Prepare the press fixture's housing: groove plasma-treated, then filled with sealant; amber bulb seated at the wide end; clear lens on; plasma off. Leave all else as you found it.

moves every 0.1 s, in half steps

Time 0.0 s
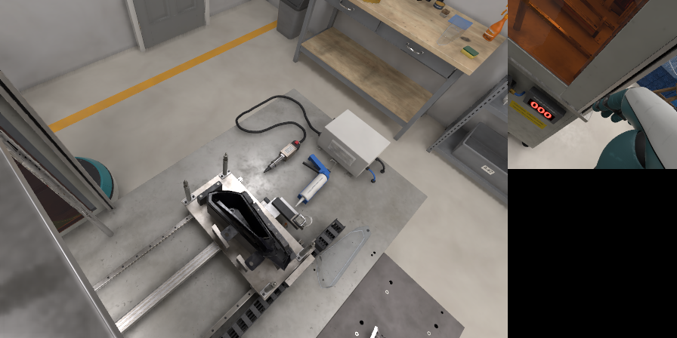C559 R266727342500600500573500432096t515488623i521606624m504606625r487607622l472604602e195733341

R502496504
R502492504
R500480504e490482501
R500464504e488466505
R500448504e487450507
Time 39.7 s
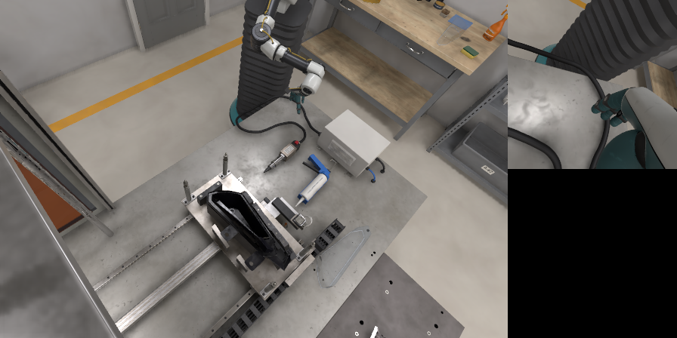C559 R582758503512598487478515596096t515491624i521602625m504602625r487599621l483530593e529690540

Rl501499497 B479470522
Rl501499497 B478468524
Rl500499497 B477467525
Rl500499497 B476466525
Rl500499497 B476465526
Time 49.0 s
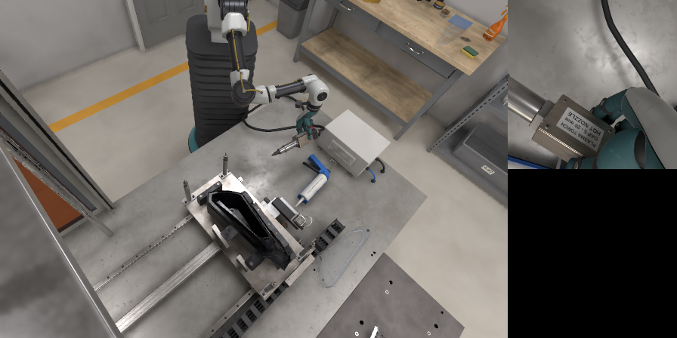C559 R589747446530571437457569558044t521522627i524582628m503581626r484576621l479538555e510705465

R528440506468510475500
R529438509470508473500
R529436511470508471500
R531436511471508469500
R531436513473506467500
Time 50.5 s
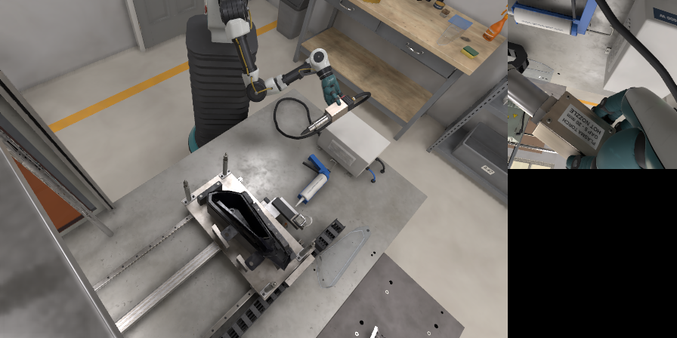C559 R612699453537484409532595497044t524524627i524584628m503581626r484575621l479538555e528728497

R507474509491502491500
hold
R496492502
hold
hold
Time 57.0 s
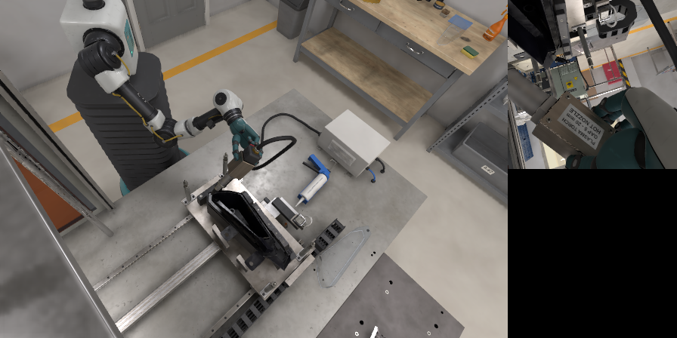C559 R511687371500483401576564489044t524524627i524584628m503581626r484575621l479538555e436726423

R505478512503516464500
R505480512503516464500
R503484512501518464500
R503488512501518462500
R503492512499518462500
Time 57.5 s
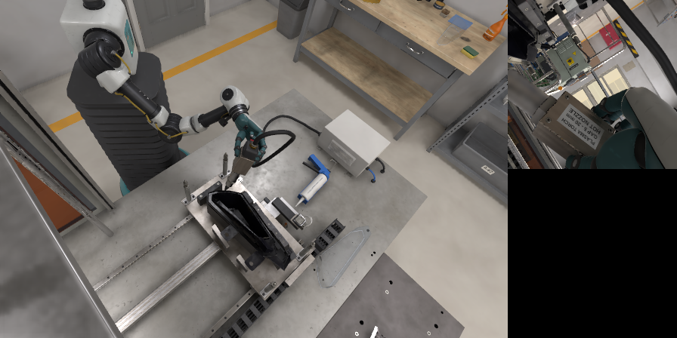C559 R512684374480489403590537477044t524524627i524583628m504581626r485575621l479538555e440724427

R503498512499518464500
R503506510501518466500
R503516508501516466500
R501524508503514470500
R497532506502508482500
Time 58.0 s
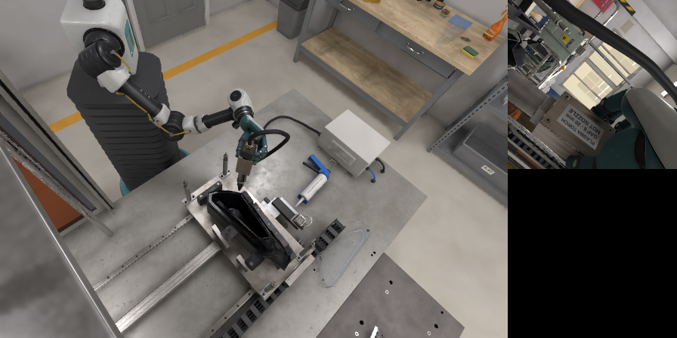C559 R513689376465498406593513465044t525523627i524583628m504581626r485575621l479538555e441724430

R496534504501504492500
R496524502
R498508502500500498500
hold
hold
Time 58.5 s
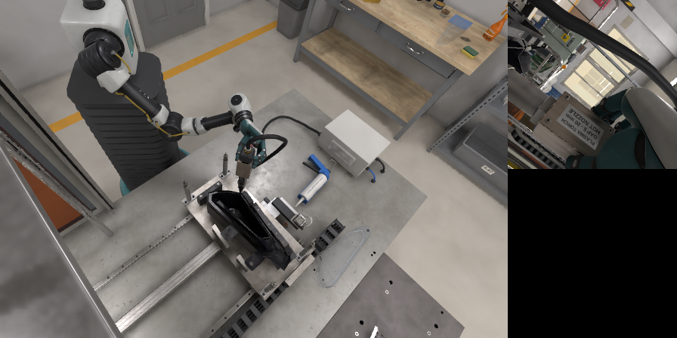C559 R513694376465499406593511465044t525523627i524583628m504581626r485575621l479538555e440725430

R496492504
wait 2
Rl501500506
hold
Rl500500506
Rl499500506
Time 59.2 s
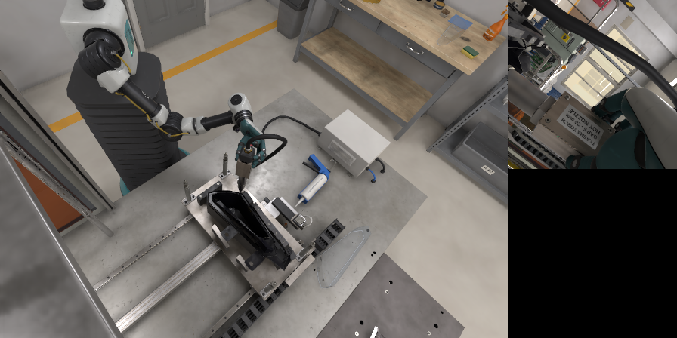C559 R513694376465499406593511465044t525523627i524583628m504581626r485575621l480537561e440725430

Rl499501506
Rl499501506
Rl500502506
Rl500502506
Rl500503506
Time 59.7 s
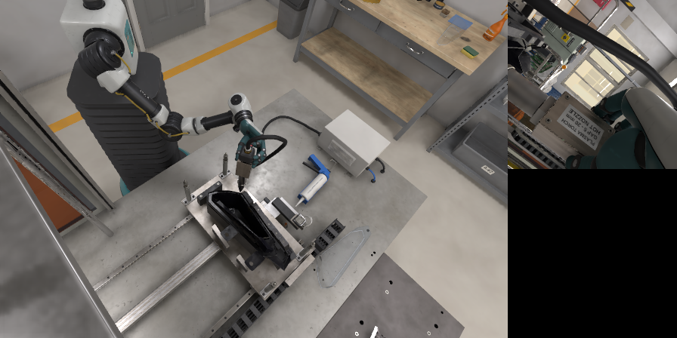C559 R513694376465499406593511465044t524523627i524583628m504581626r485575621l479539570e440725430

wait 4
R496492504
hold
hold
hold
Rl499502505
Rl499504506
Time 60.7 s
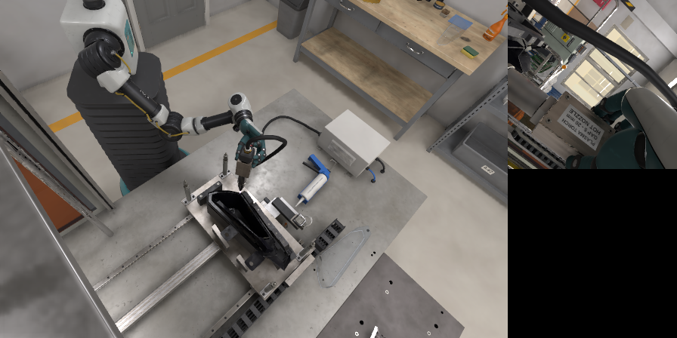C559 R513694376465499406593511465044t524523627i524583628m504581626r485575621l479541574e439725430

Rl498504506
Rl498504506
Rl498505506
Rl499505506
Rl498506505
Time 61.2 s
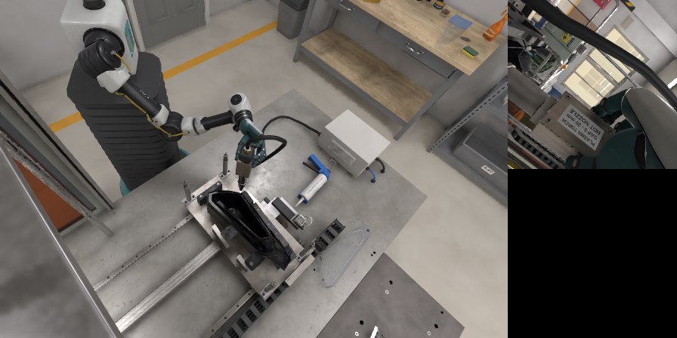C559 R513694376465499406593511465044t525523627i524583628m504580626r485574621l476548583e439725430

Rl499506505
hold
hold
hold
hold
R496500502496502498500
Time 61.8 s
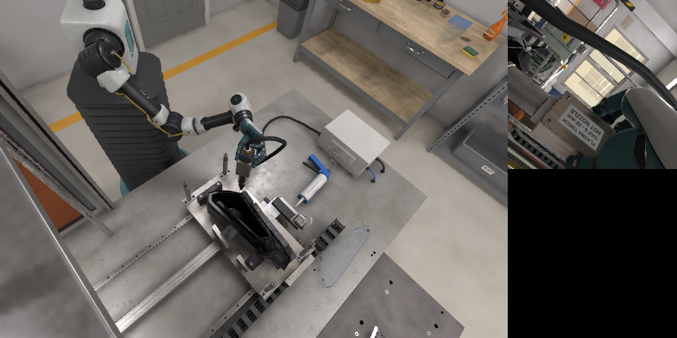C559 R513694376465499406593511465044t525523627i524583628m504581626r485574622l476553587e439725430

R496508500494502497500
R498514500492502497500
R498512500492500497500
R494508501
R488502503496500500500
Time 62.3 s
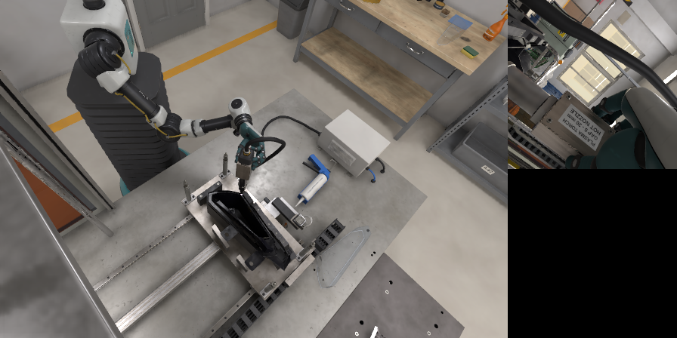C559 R513698376464494407593508464044t525523627i524583628m504581626r485574622l476553587e437727430

R484496505
R480494504
R480492502500502498500
R482492502
R482492502
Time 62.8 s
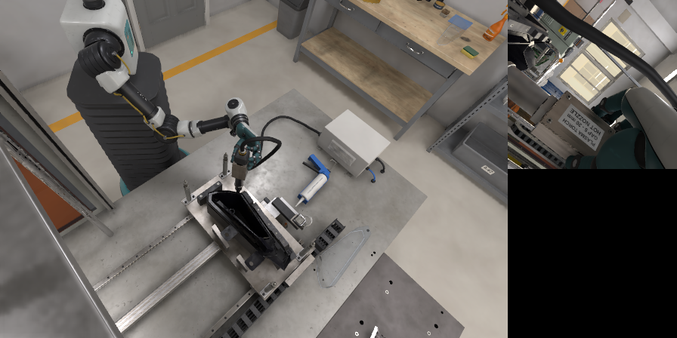C559 R509698376463494407593508463044t525523627i524583628m504581626r485574622l476553587e435729429

R482494504
R480494504
R480492504502502498500
R480492502
R480492502
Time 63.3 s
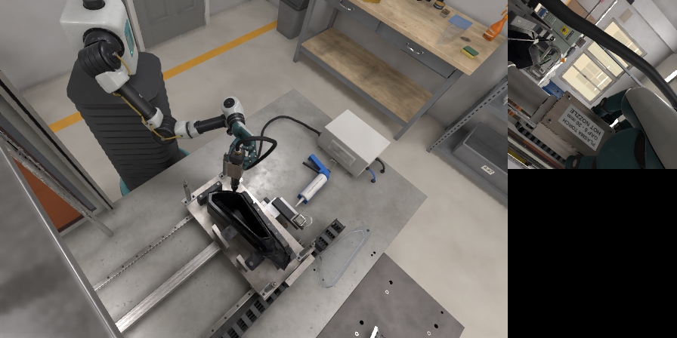C559 R506698376463495407592508463044t525523627i524583628m504581626r485574622l476553587e432730429

R480494502500500498500
R482492502
R482492502502502498500
R480492502502502498500
R480494502
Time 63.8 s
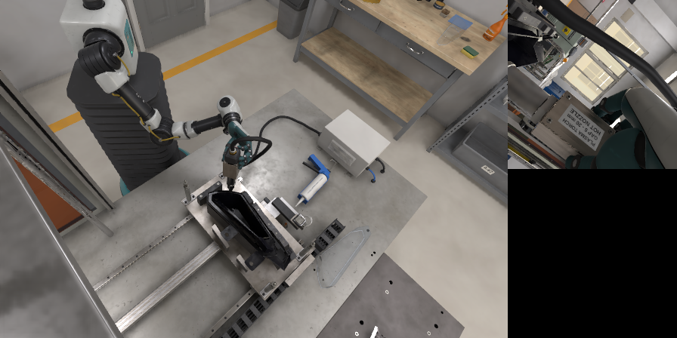C559 R502698376462497407592508462044t525523627i524583628m504581626r485574622l476553587e430731428

R480494500
R480492500500502498500
R480492498
R480492500502502498500
R480494500
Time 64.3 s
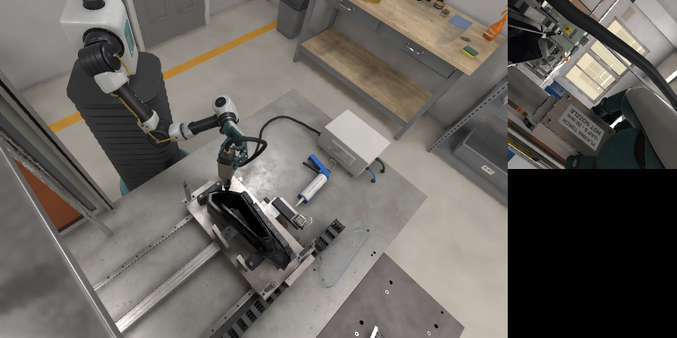C559 R497698376462498408592508462044t525523627i524583628m504581626r485574622l476553587e427733426

R480492500
R480494498500502498500
R480492498500502496500
R480494498
R480492500
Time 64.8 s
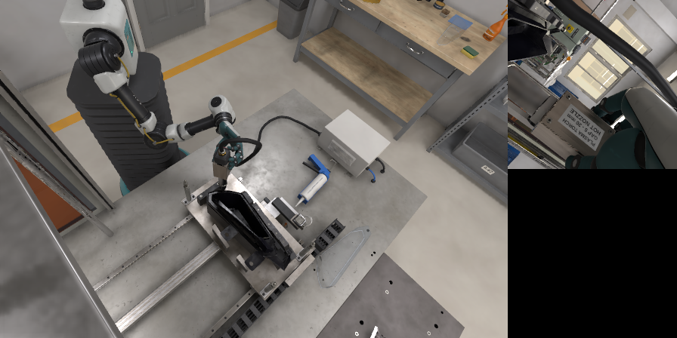C559 R493697375461499408592507461044t525523627i524583628m504581626r485574622l476553587e424733424

R480492500502502498500
R480492500
R482494498
R480494498
R480492498502502498500
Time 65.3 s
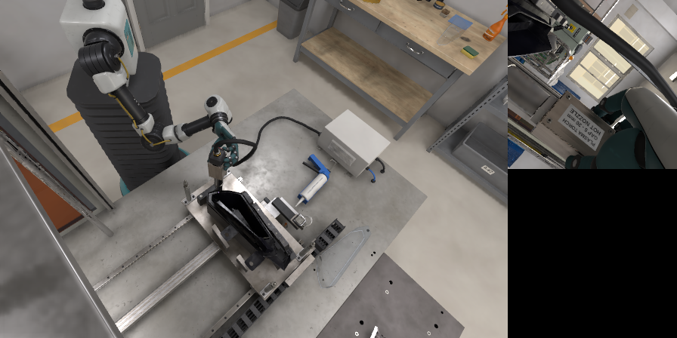C559 R489697374461501408592508461044t525523627i524583628m504581626r485574622l476553587e422734422

R480492498
R480492498
R480494496500502498500
R480494494
R482494494502502496500
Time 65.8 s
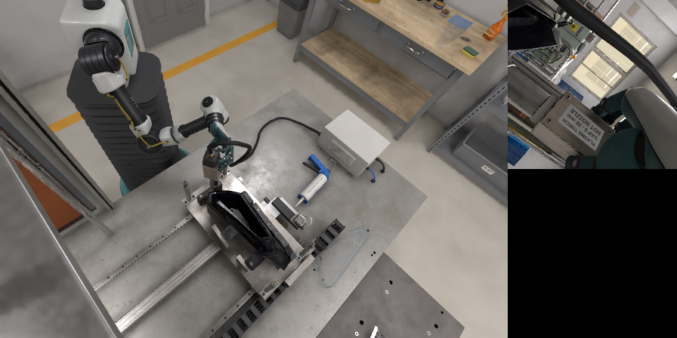C559 R485697373459502409591508460044t525523627i524583628m504581626r485574622l476553587e419734420

R482492494
R480492494
R480494494
R482494494502502498500
R485494493
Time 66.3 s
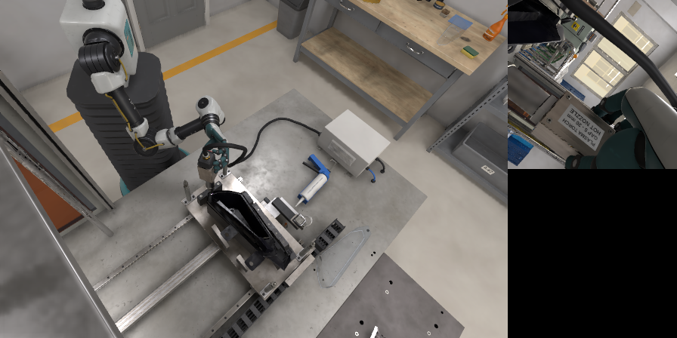C559 R481697371459504409591507459044t525523627i524583628m504581626r485574622l476553587e416734416

R489492489
R493494485
R497492484502500498500
R497494484502502498500
R497492486
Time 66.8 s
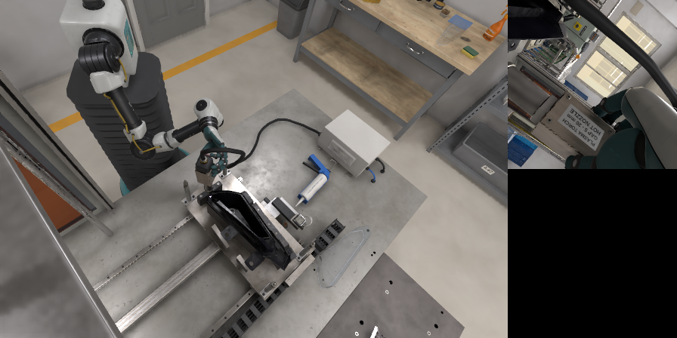C559 R480697367459506409591508459044t525523627i524583628m504581626r485574622l476553587e415732410

R495494486500502498500
R497494484
R497494484502500498500
R497492484
R499492486502500498500
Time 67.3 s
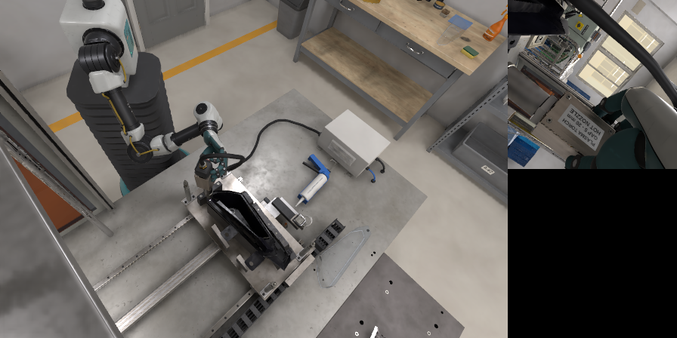C559 R480697363458507410591508459044t525523627i524583628m504581626r485574622l476553587e414730405

R501494486
R505494488502502496500
R505494488
R507492489502500496500
R507492487
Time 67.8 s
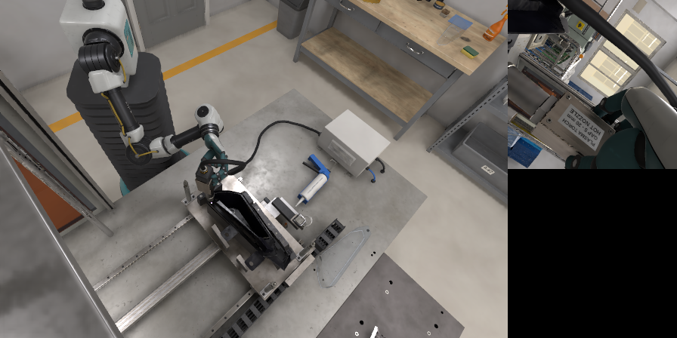C559 R481697359458509410591507458044t525523627i524583628m504581626r485574622l476553587e415728401

R507494487502500496500
R505494486
R505492488502500496500
R507492489
R507492491502500498500
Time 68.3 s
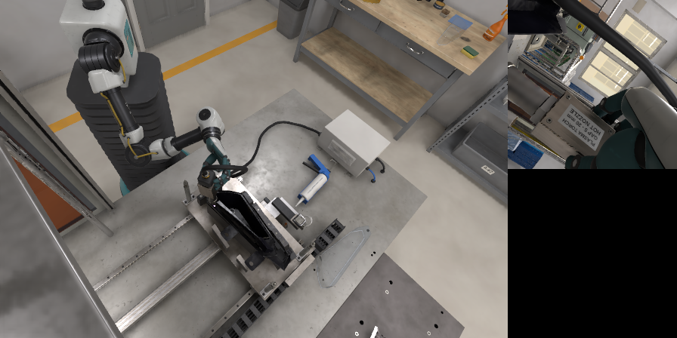C559 R483697355458512410591507459044t525523627i524583628m504581626r485574622l476553587e416726398

R503494494
hold
R498494502
hold
hold
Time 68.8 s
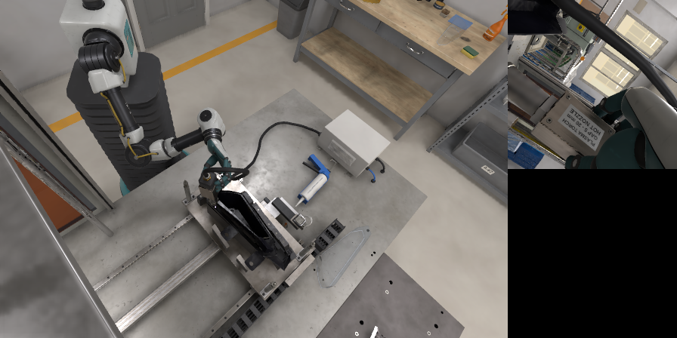C559 R484697354458512410591507459044t525523627i524583628m504581626r485574622l476553587e416725398

hold
hold
hold
R500494498500500498500
R505494492
R507492489502498498500
